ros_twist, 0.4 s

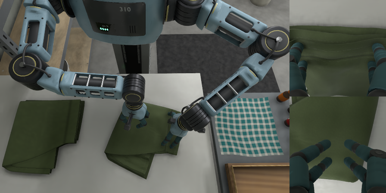R 391 83 80, 16 -2 -99, -15 -99 0, 22, tips 18 -19 131, 19 19 131, -19 19 131, -19 -19 131. L 398 234 23, -4 -24 -97, 99 -15 0, 112, tips 19 66 131, 19 -66 131, -19 -66 131, -19 66 131. Base. Camera 598 148 790, -41 -5 -91, -10 99 0

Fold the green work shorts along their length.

right_twist: {linear: {x: -0.122, y: -0.001, z: -0.017}, angular: {x: 0.02, y: 0.07, z: 0.00}}
right_gripper: {position: 0.022}
right_thumb: {thumb_x: 0.000, thumb_y: 0.000, thumb_z: 0.000}
right_index: {index_x: 0.000, index_y: 0.000, index_z: 0.000}
right_middle: {middle_x: 0.000, middle_y: 0.000, middle_z: 0.000}
right_ring: {ring_x: 0.000, ring_y: 0.000, ring_z: 0.000}
left_twist: {linear: {x: 0.000, y: 0.000, z: 0.000}, angular: {x: 0.00, y: 0.00, z: 0.00}}
left_gripper: {position: 0.101}
left_thumb: {thumb_x: 0.001, thumb_y: -0.003, thumb_z: 0.000}
left_index: {index_x: 0.000, index_y: 0.000, index_z: 0.000}
left_middle: {middle_x: 0.000, middle_y: 0.000, middle_z: 0.000}
left_ring: {ring_x: 0.000, ring_y: 0.000, ring_z: 0.000}
cmd_vel: {linear: {x: 0.000, y: 0.000}, angular: {z: 0.000}}
